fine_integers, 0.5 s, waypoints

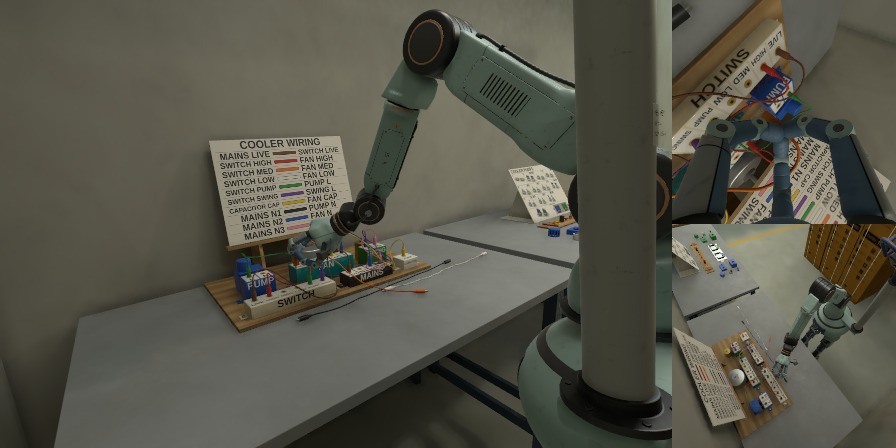R 612 196 958, 69 49 -53, 49 23 84, 1, tips 0 -9 130, 7 1 134, -8 1 134. Base. Camera -175 567 1227, 82 -53 -22, -55 -83 -6
61207,19619,95779,12277,21205,12333,53,0,-875,12986,744,104,13414,-847,99,13405,0,0,0

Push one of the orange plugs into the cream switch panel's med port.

64787,22378,90573,10421,21455,12440,320,0,-59,12440,-1296,-752,11580,1178,-698,11647,-15,42,2
